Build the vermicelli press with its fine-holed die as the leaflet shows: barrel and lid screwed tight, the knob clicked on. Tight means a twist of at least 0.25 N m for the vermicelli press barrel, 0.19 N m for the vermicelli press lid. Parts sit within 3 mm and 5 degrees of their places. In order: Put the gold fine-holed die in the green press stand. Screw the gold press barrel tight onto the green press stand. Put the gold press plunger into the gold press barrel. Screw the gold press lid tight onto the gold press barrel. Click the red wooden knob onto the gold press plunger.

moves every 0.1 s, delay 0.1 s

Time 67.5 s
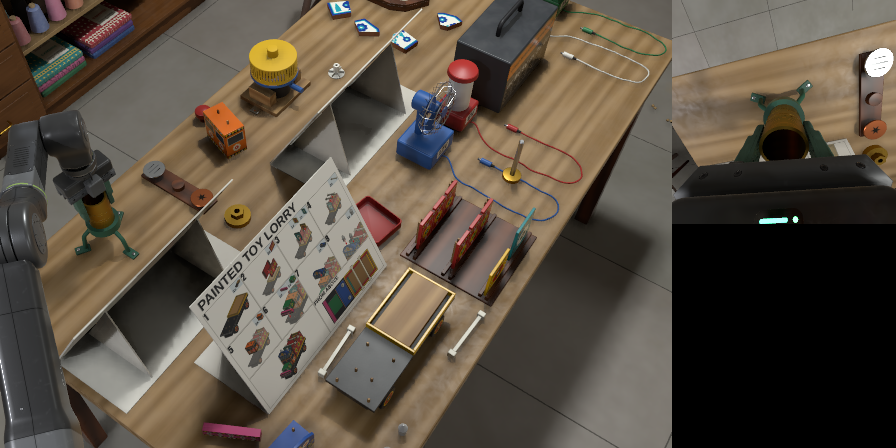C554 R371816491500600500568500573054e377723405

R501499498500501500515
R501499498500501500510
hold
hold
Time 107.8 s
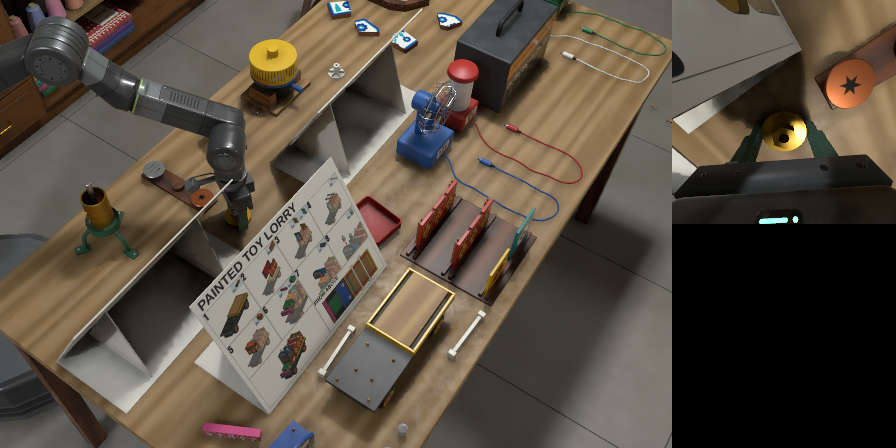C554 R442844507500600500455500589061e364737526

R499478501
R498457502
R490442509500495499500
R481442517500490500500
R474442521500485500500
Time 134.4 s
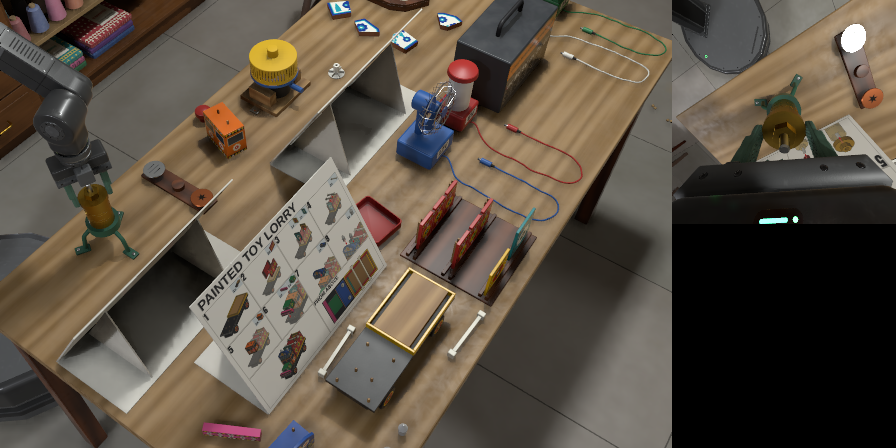C554 R371806491500600500587500550060e313680519

R499500500500549500500
R499500500500549500500
R499500500500549500500
R499500500500548500500
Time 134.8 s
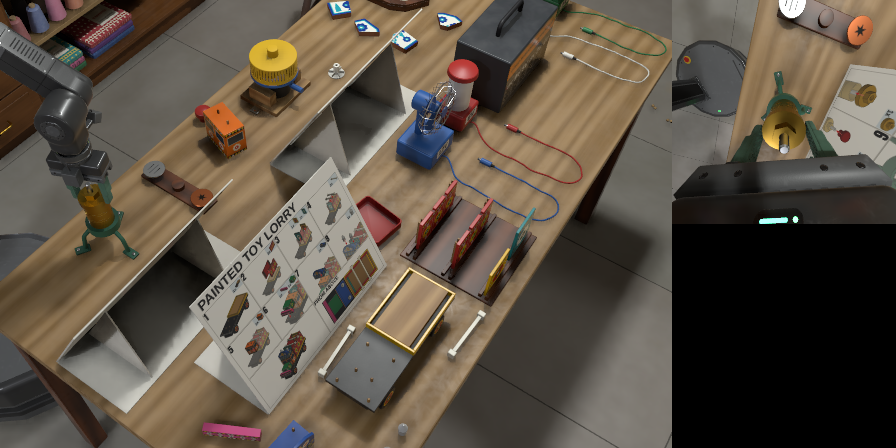C554 R371806491500600500596500471060e313681519

R499500500500546500500
R499500501500542500500
R498499500500537500500
R498499500500530500500
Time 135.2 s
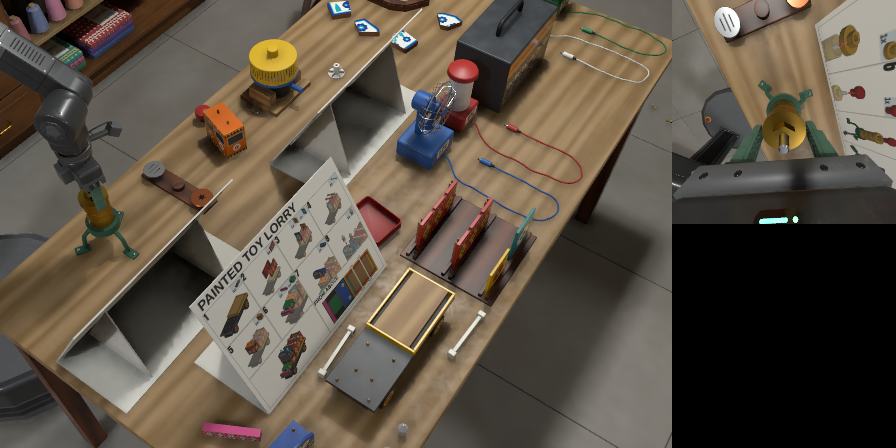C554 R371806491500600500559500419061e313681519

R498499500500518500500
R498499501500507500504
R499499501
hold
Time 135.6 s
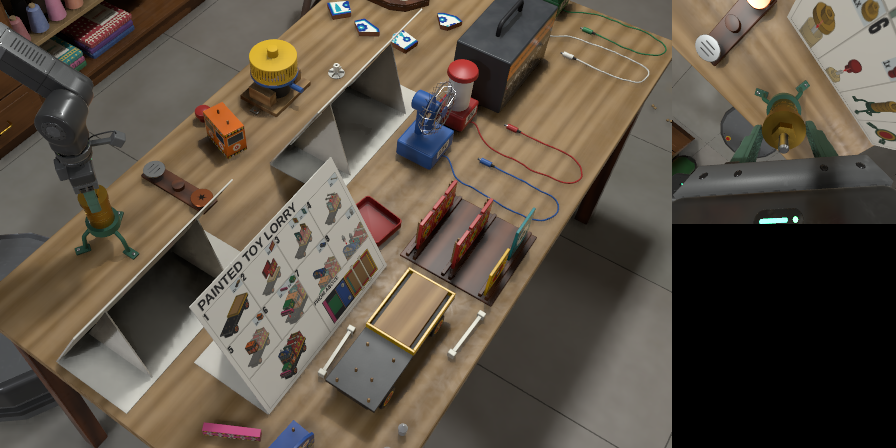C554 R371806491500600500536500407061e313681519

hold
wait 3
R499499501500502500514
R499499501500502500511
hold
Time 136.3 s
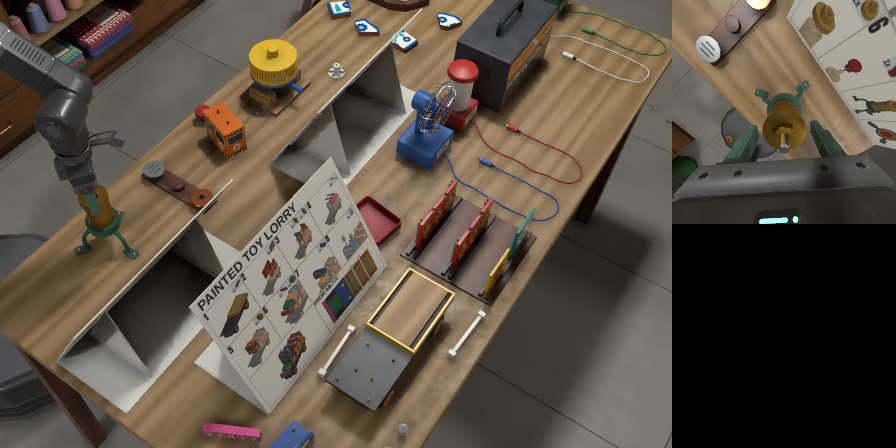C554 R371806491500600500535500406075e313681519

hold
hold
hold
hold
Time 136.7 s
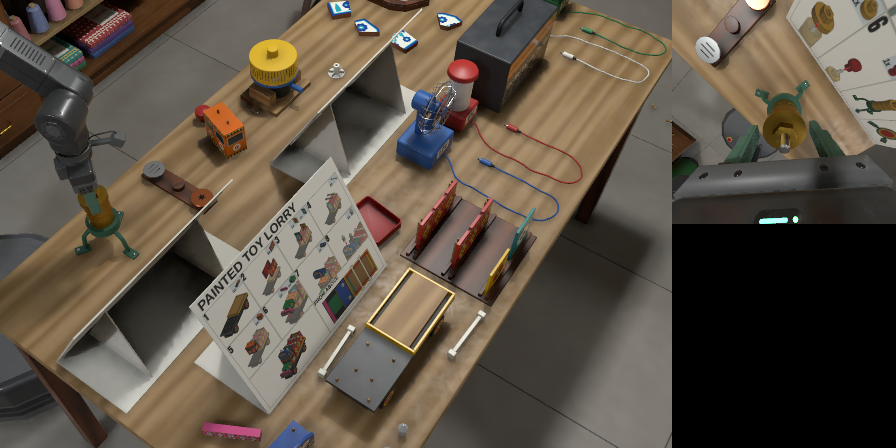C554 R371806491500600500534500406072e313681519

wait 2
R499479500
R499459501500498500500
R500446505500491500500
R504449513500483500500
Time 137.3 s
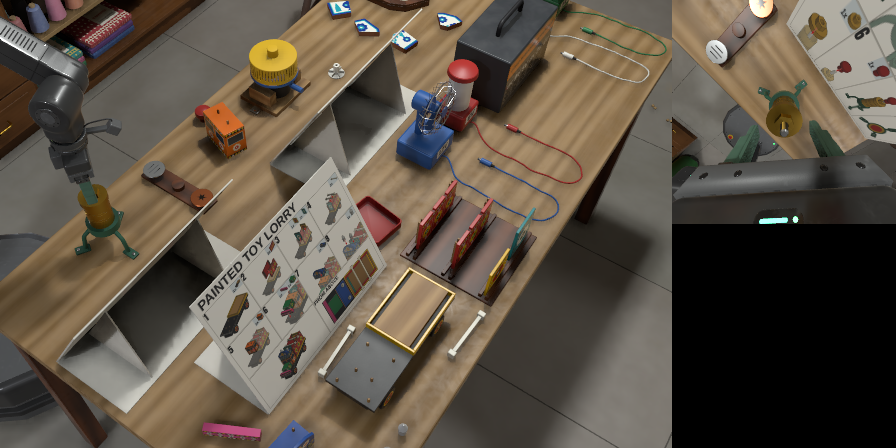C554 R371798491500600500535500406072e308678521

R513471531500477500500
R520497548500474500491
R525513556500473501500
R525518557500473500500
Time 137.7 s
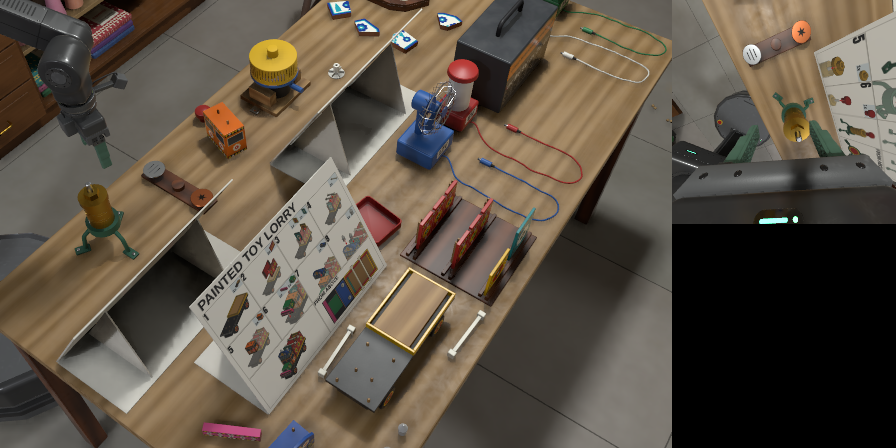C554 R378786506500600499566500425072e302675526

R524519556501472500500
R523519556501472500500
R523520556501472500500
R523520556500472499500
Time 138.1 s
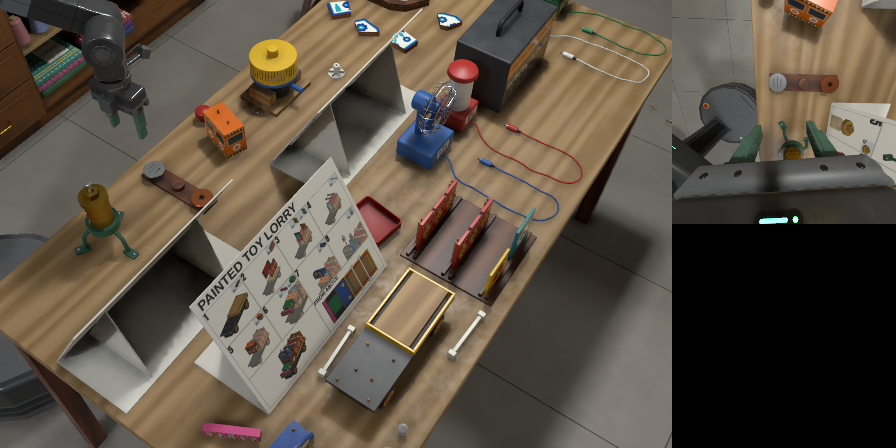C554 R388794530499600499590500457063e313680535

R524520555501472499500
R524520555501473500500
R524520555501473500500
R523520555500472499500
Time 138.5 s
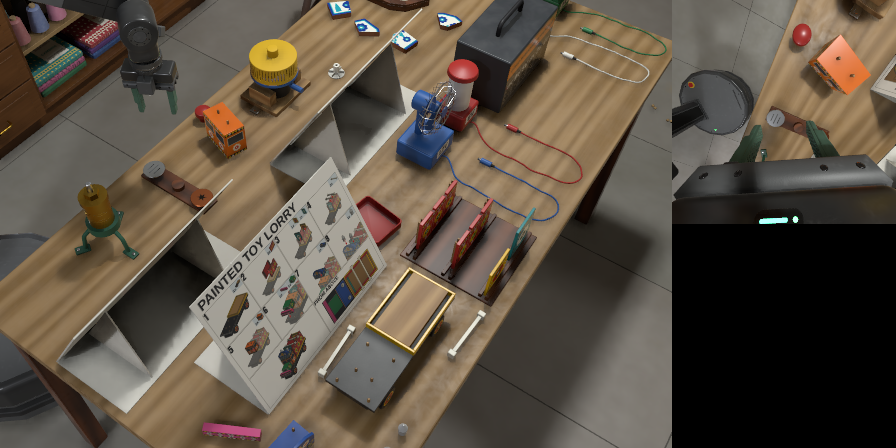C554 R399802553499600499600501497063e323688546

R523521554501472499500
R522524553501473500500
R521531548501473500500
R517536541501474499500
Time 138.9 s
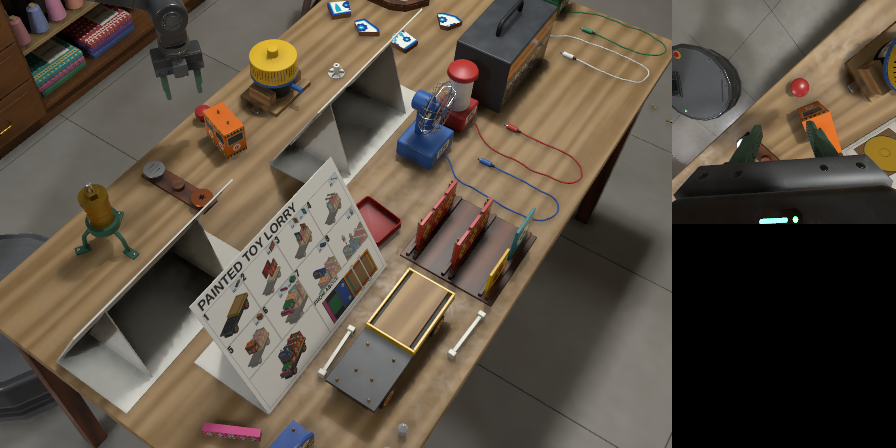C554 R409812576500600499593501537063e333699559

R511536526501479499500
R505530512500485499500
R501517503500492500500
R500505500501497500500
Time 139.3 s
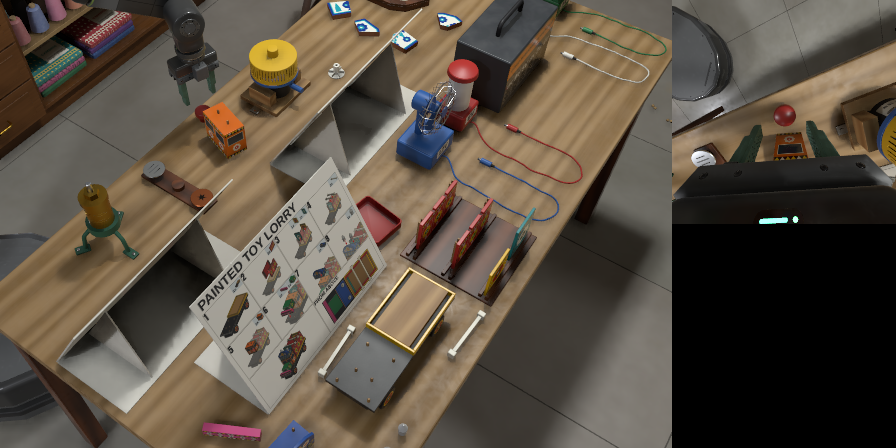C554 R414826586500600499579500561063e341711568

hold
R499499498
hold
hold
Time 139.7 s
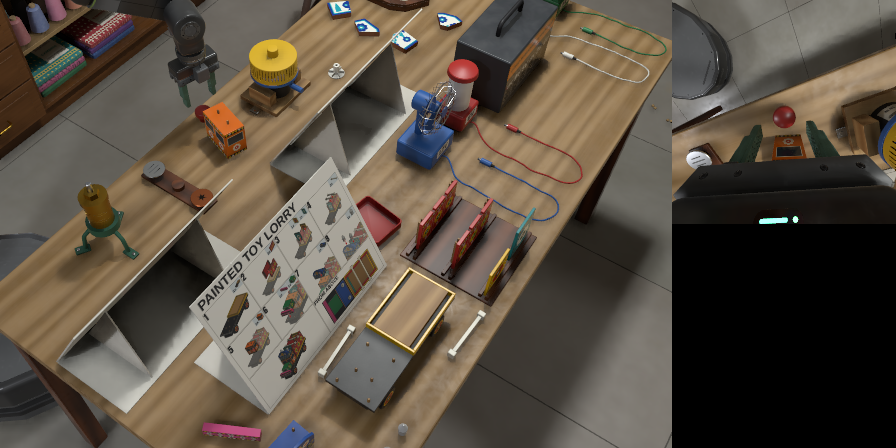C554 R414827586500600500578500562063e341712568

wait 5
R500499498
hold
R499499499
hold
R499502499
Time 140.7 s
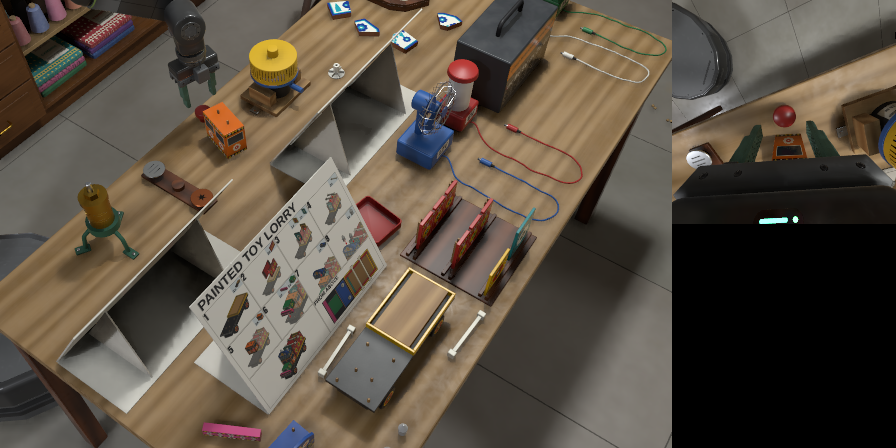C554 R414827586500600500579500562063e341712568

R499515499
R499529499
R499533500
R500529500
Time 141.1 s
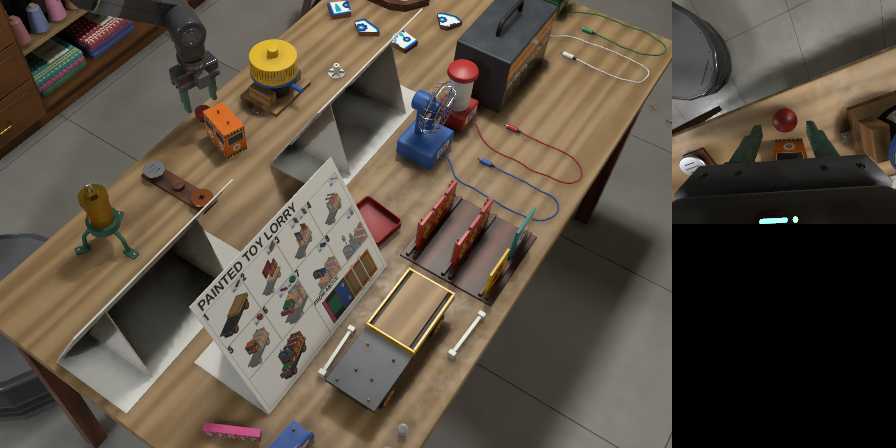C554 R414833586500600500579500562063e344716569

R499516499
R499505499
hold
hold
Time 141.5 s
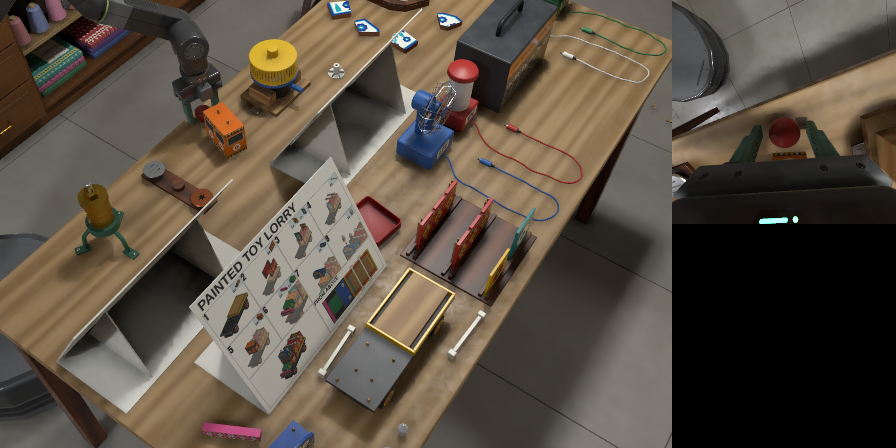C554 R414841586500600500579500562063e346720571

R499499499500500500471
hold
hold
hold
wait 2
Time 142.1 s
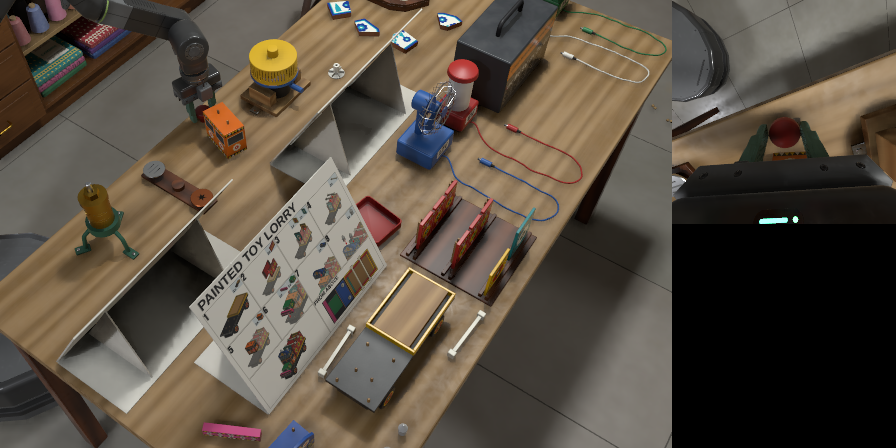C554 R414841586500600500579500562046e346720571

hold
R500499499500500500493
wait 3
R499479500500501499500
R499458499500503499500
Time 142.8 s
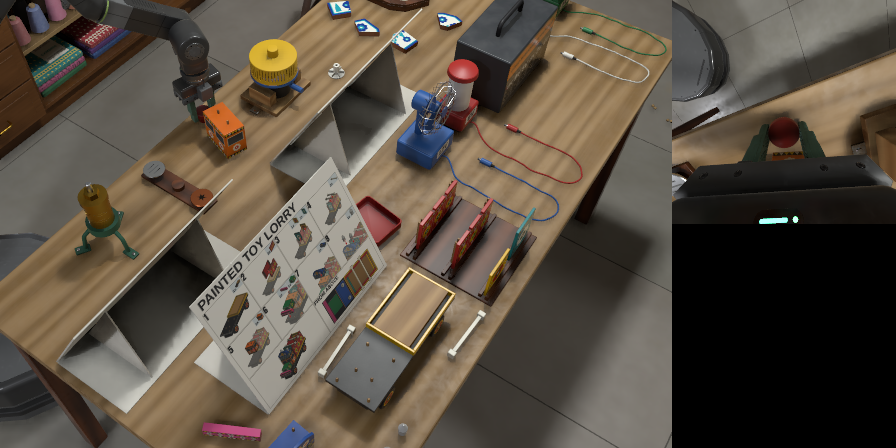C554 R414841586500600500579500562040e346721571

R497442497500505500500
R495440491500508501500
R490445478500509500500
R484454463500509500500
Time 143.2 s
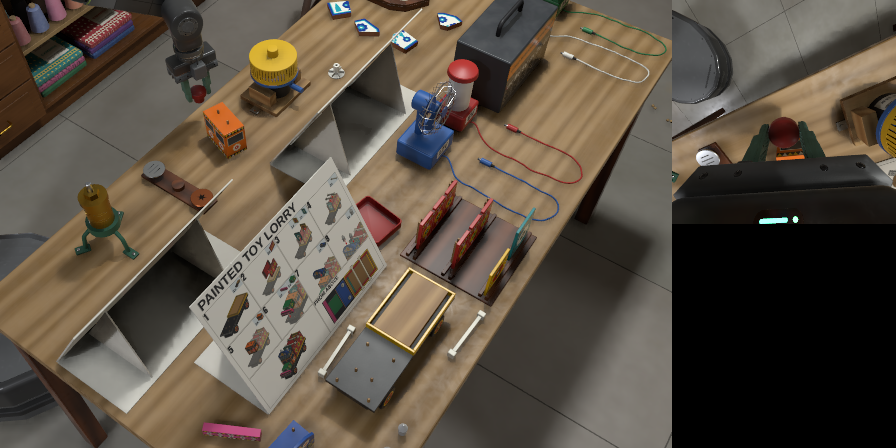C554 R413820585501600500583500556040e339708567

R479464452500509501500
R477472447500509501500
R476477444500509500500
R475479443499509500500
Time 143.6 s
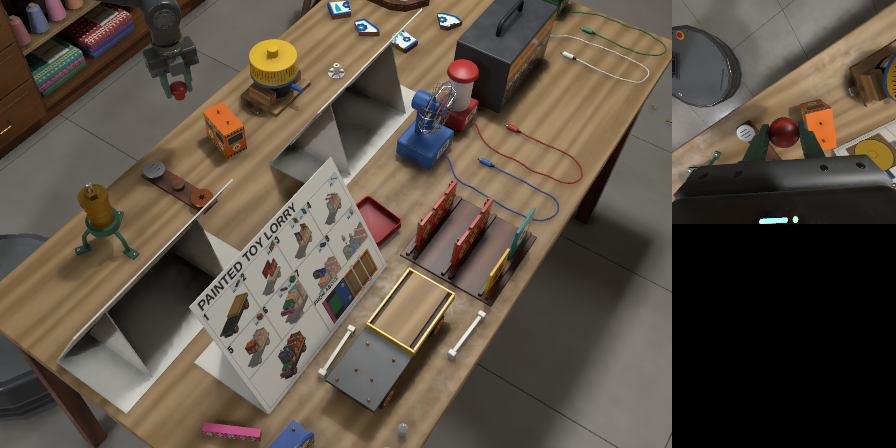C554 R405804567500600500590500544040e329694554

R474480444499509500500
R475480444500509500500
R475480444500509501500
R475480444499509501500
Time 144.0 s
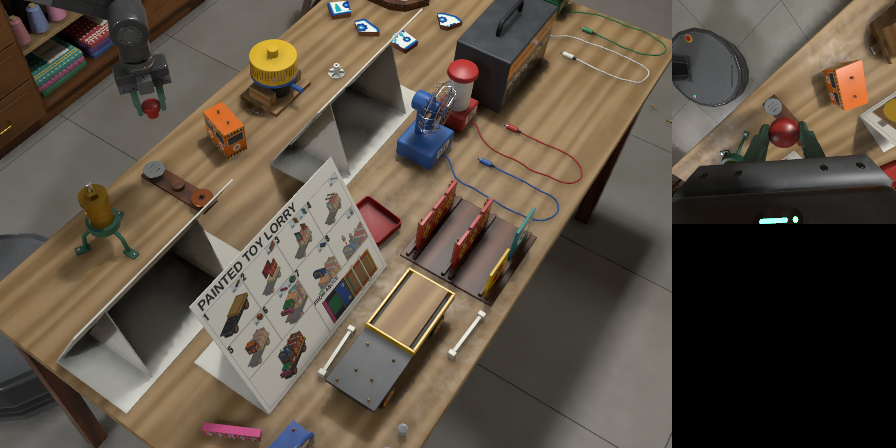C554 R396797546501600500594499534040e318684542

R475480444499509500500
R475479444499509500500
R475480444500509500500
R475482444500509500500
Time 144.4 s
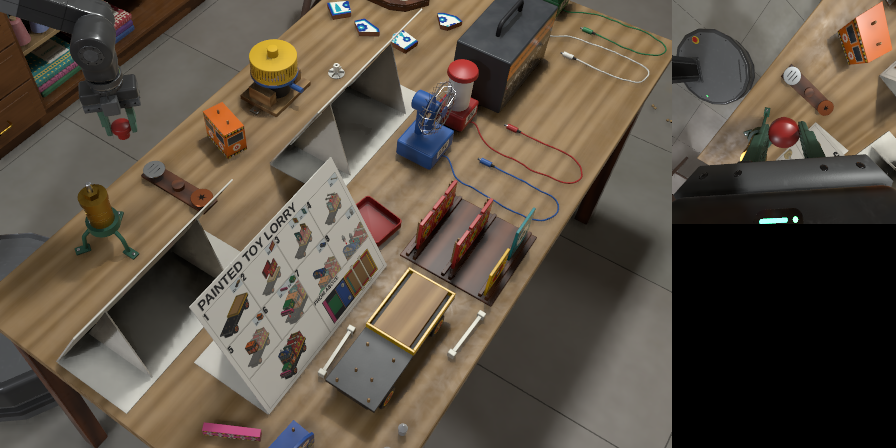C554 R384787519501600500598499519040e307677531

R475489444499509501500
R476497447499508501500
R483510462499507500500
R491519480499505500500
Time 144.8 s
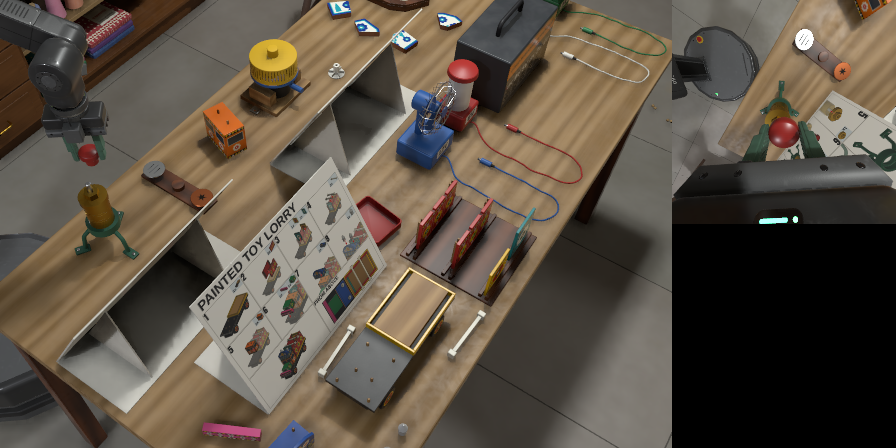C554 R373783496500600500600500506040e300674524

R497516493
hold
hold
hold
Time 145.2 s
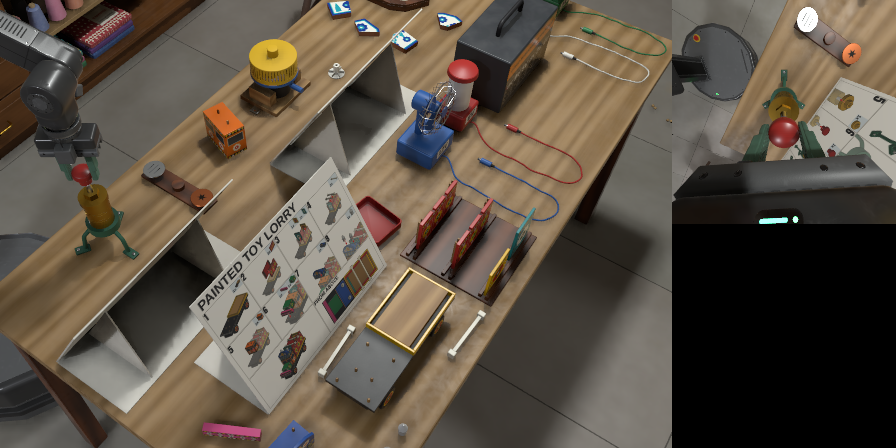C554 R371788490500600499600500502040e302675521

hold
R499500501
hold
R499500502
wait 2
R499499500
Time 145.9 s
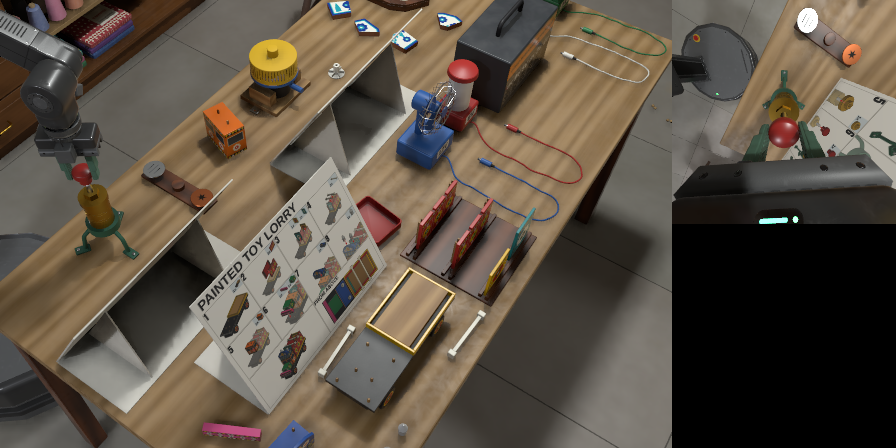C554 R371788491500600499600500502040e302675521

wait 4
R499501500
R499503500
R499504501
R499504501
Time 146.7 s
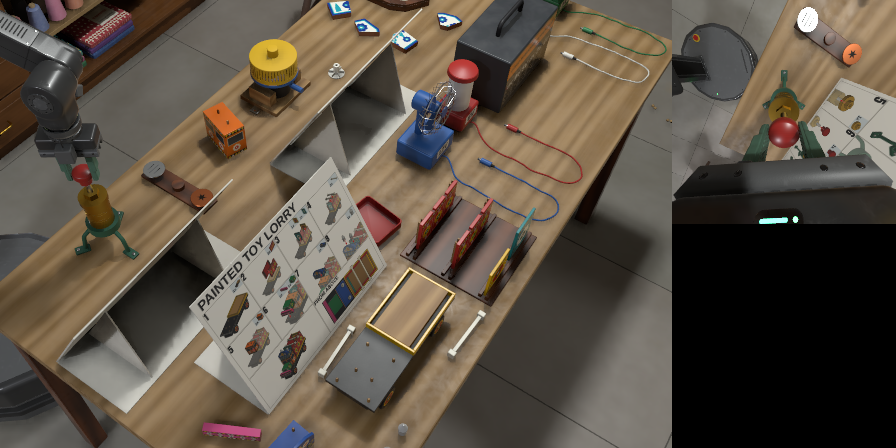C554 R371789491500600499600500502040e303676521

R499504501
R499505500
R499505500
R499505500
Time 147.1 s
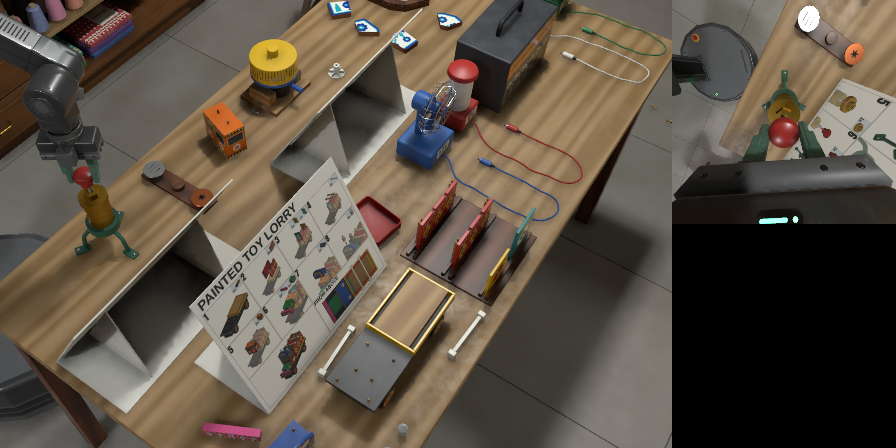C554 R371791491500600499600500502040e304676521

R499504500
R499505500
R499505500
R499505501
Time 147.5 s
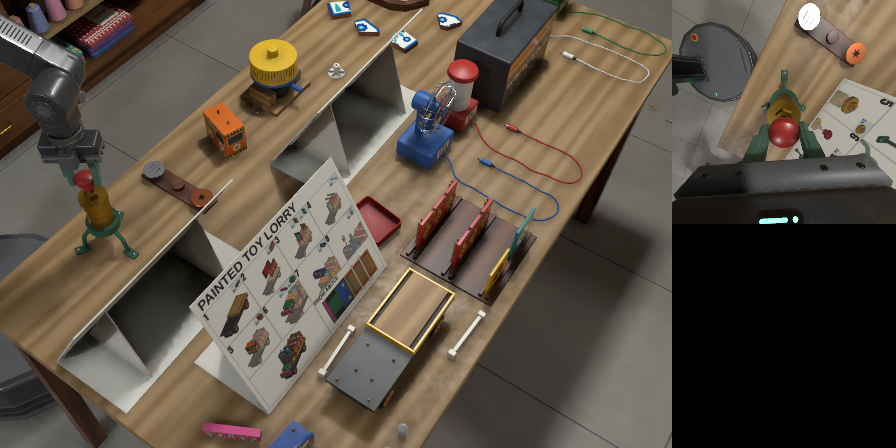C554 R371793491500600499600500502040e305677521

R499503501
R499503500
hold
hold
R500500500
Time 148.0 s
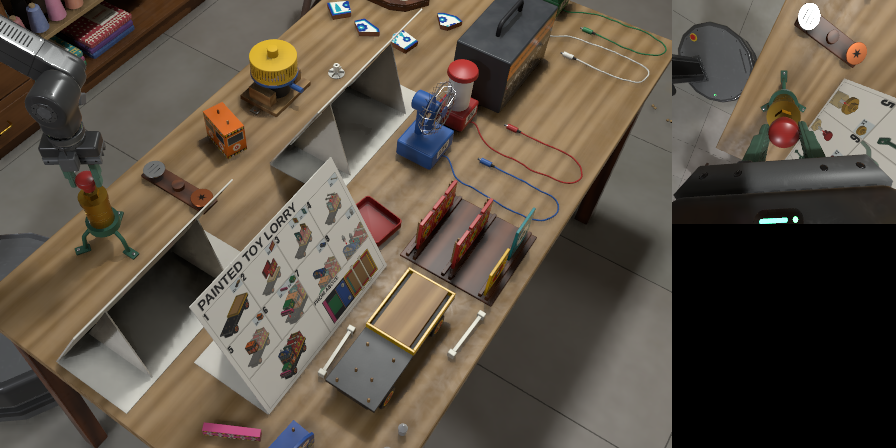C554 R371794491500600500600500502040e306677521

hold
hold
R499500500
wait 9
R499499500500500500526
hold
hold
hold
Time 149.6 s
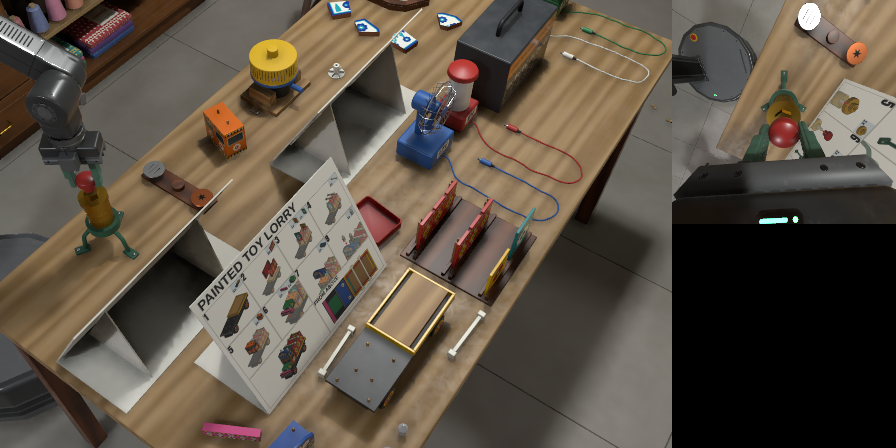C554 R371794491500600500600500502044e306677521

hold
hold
R499493501
R499480500
R497466501
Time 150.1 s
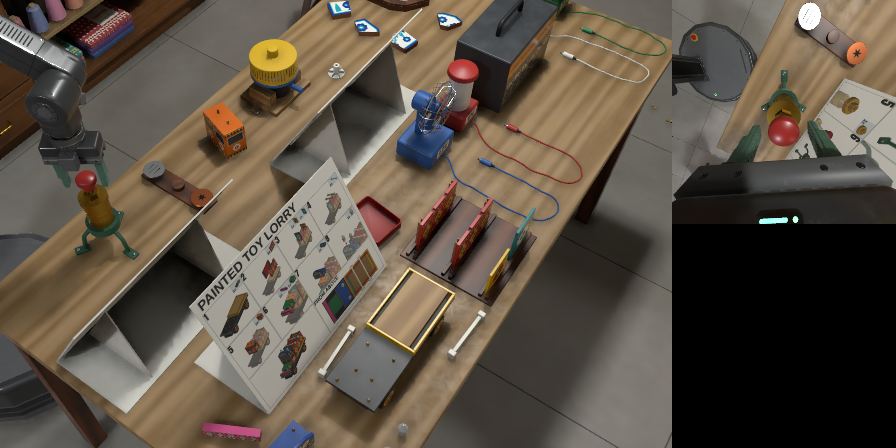C554 R371794491500600500600500502066e305677521

R494455502
R488453504
R479457507
R474467509
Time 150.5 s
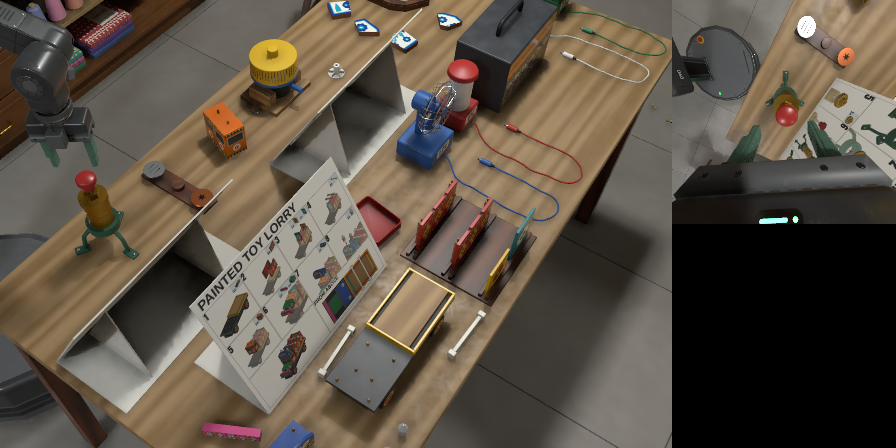C554 R370779491500600499600500502066e294672523

R475477508
R483487506
R492495503
R498499501
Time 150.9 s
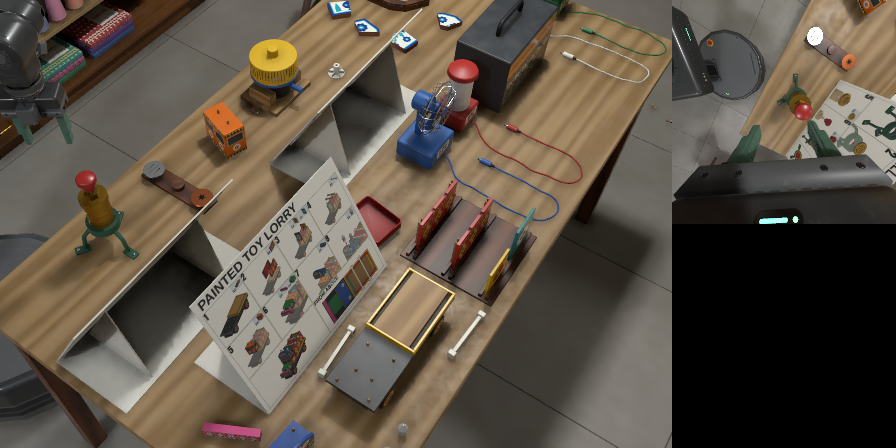C554 R360766494501600499600499502066e281669526

hold
hold
hold
hold
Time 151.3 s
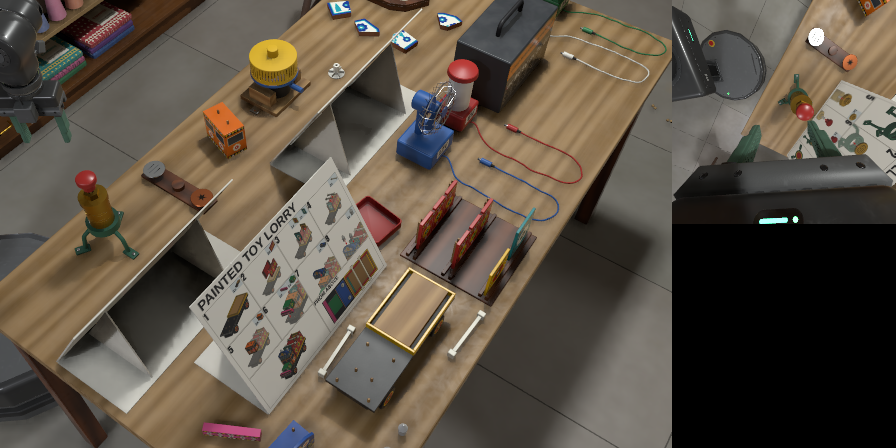C554 R359766495500600499600500502066e280669526

hold
hold
hold
hold
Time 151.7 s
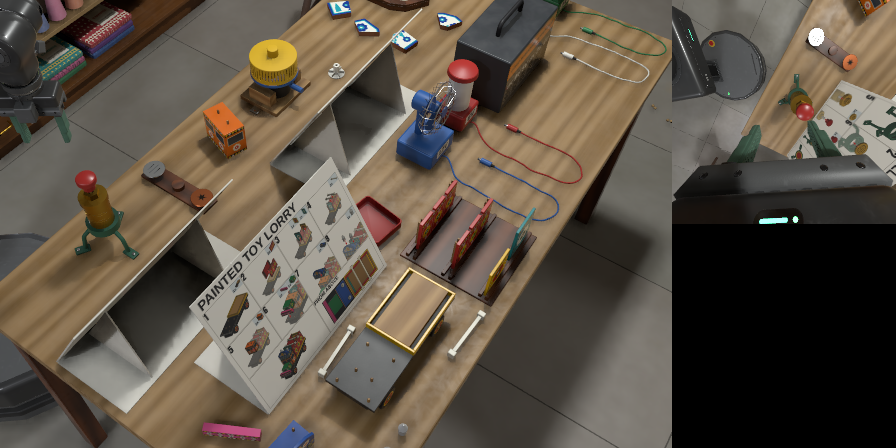C554 R359766495500600499600500502066e280669526

hold
hold
hold
hold
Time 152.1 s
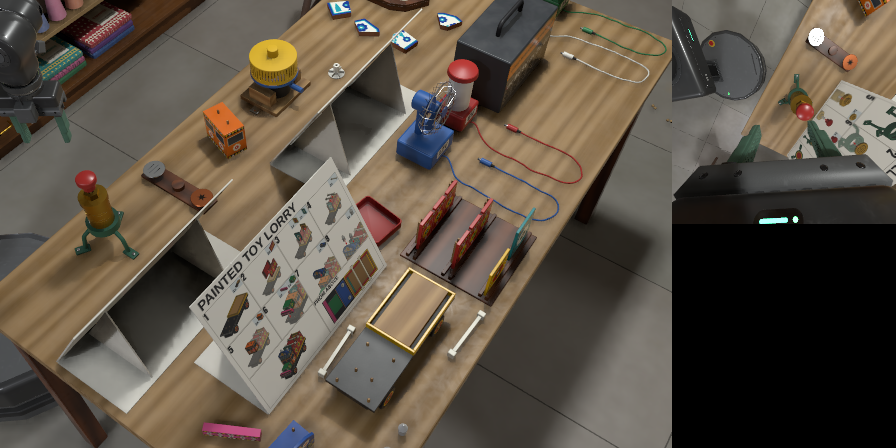C554 R359766495500600499600500502066e280669526

done
